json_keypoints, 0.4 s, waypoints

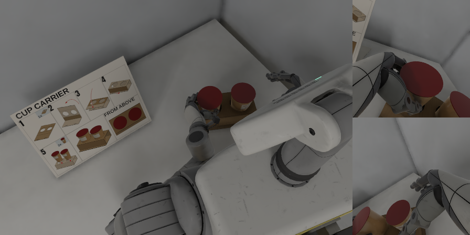R 422 -292 201, 42 73 -54, 87 -50 1, 104, tips 9 -10 133, 25 110 136, 6 112 135, -12 113 131. L 490 -87 121, 38 -76 -53, -89 -45 1, 69, tips 12 -8 134, 26 -95 136, 6 -91 135, -11 -89 131. Base. Camera -51 238 1162, 45 -16 -88, -36 -93 -1
{"right": {"points": [370.7, -379.5, 265.2, 367.9, -261.3, 200.1, 475.1, -322.9, 201.0], "thumb": [8.8, -10.0, 133.1], "index": [24.8, 110.1, 135.6], "middle": [6.4, 112.2, 135.4], "ring": [-11.5, 112.7, 131.3]}, "left": {"points": [444.5, 3.9, 184.3, 450.1, -107.2, 121.1, 529.3, -67.5, 120.5], "thumb": [11.6, -8.5, 134.4], "index": [26.5, -95.1, 135.5], "middle": [6.1, -91.4, 134.8], "ring": [-11.0, -89.3, 131.0]}, "base": [0.0, 0.0, 0.000]}

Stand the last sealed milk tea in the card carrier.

{"right": {"points": [370.6, -379.5, 265.3, 367.7, -261.3, 200.1, 475.0, -322.9, 201.0], "thumb": [8.3, -10.5, 132.8], "index": [24.8, 111.6, 135.4], "middle": [6.5, 111.8, 135.6]}, "left": {"points": [450.9, -7.9, 193.7, 459.4, -110.4, 121.8, 525.5, -77.2, 120.3], "thumb": [12.6, -48.5, 126.4], "index": [23.9, -69.3, 132.4], "middle": [6.5, -79.9, 132.9], "ring": [-11.0, -89.2, 130.9]}, "base": [0.2, -0.2, 0.000]}
